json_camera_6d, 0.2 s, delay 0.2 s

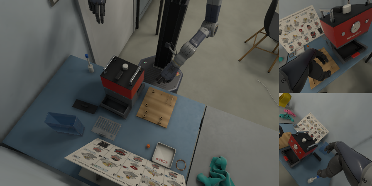R -193 -392 944, -5 69 72, -4 72 -69, 70, tips 15 4 124, 24 89 125, 7 89 125, -10 40 66, -21 39 59. L 124 -92 1110, -29 30 91, 54 -73 42, 29, tips 15 -25 125, 24 -69 125, 7 -69 125, -10 -40 66, -21 -39 60. Base. Camera 1068, 4 -48 -88
{"right": {"position": [-0.193, -0.392, 0.944], "rotation": [0.998, 0.064, 0.004, -0.043, 0.721, -0.692], "gripper": 0.070, "thumb": [0.015, 0.004, 0.124], "index": [0.024, 0.089, 0.125], "middle": [0.007, 0.089, 0.125], "ring": [-0.010, 0.040, 0.066], "little": [-0.021, 0.039, 0.059]}, "left": {"position": [0.124, -0.092, 1.110], "rotation": [-0.787, -0.615, -0.046, 0.543, -0.727, 0.419], "gripper": 0.029, "thumb": [0.015, -0.025, 0.125], "index": [0.024, -0.069, 0.125], "middle": [0.007, -0.069, 0.125], "ring": [-0.010, -0.040, 0.066], "little": [-0.021, -0.039, 0.060]}, "base": [0.000, 0.000, 0.000]}

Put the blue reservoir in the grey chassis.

{"right": {"position": [-0.192, -0.394, 0.945], "rotation": [0.998, 0.064, 0.005, -0.043, 0.720, -0.693], "gripper": 0.071, "thumb": [0.015, 0.004, 0.124], "index": [0.024, 0.089, 0.125], "middle": [0.006, 0.089, 0.125], "ring": [-0.010, 0.040, 0.066], "little": [-0.021, 0.039, 0.059]}, "left": {"position": [0.125, -0.094, 1.110], "rotation": [-0.788, -0.614, -0.047, 0.543, -0.728, 0.419], "gripper": 0.029, "thumb": [0.014, -0.024, 0.125], "index": [0.024, -0.069, 0.125], "middle": [0.007, -0.069, 0.125], "ring": [-0.010, -0.041, 0.065], "little": [-0.022, -0.039, 0.060]}, "base": [0.036, -0.005, 0.046]}
